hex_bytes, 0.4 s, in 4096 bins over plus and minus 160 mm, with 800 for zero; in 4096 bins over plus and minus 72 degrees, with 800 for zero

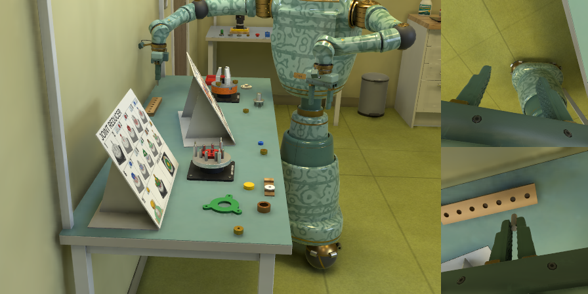R -273 589 2290, -5 100 1, 6 -1 100, 9. L 381 573 1864, 0 100 0, -72 0 69, 66. Base. Camera 1538, 1 37 93, 100 -2 0

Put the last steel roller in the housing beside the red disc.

6F54F83688068047F2FFF800800800800800800672800800800
